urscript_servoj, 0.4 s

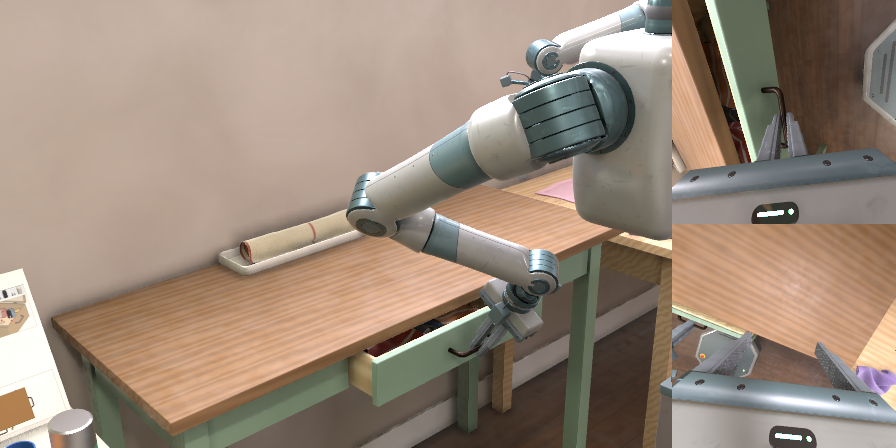R joints 112 58 -123 118 89 -69 43, 540 -338 1078, 8 0 -100, 25 -97 2, 119. L joints 63 4 -134 117 18 -92 48, 392 14 781, 55 0 -84, -84 0 -55, 11. Torso joints 845. Base. Camera -589 1182 1622, 73 -59 -34, -64 -77 -4
servoj([1.9533, 1.0064, -2.1451, 2.0604, 1.5611, -1.2123, 0.7554]) # right
rq_move(18) # right
servoj([1.1032, 0.0773, -2.3463, 2.0436, 0.3137, -1.6113, 0.8344]) # left
rq_move(233) # left
set_torso([0.845])
set_base([0.000, 0.000, 0.0000])

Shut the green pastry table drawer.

servoj([1.9526, 1.0059, -2.1452, 2.0582, 1.5620, -1.2119, 0.7535]) # right
servoj([1.1578, 0.1072, -2.3227, 1.9647, 0.3212, -1.5056, 0.7662]) # left
rq_move(255) # left
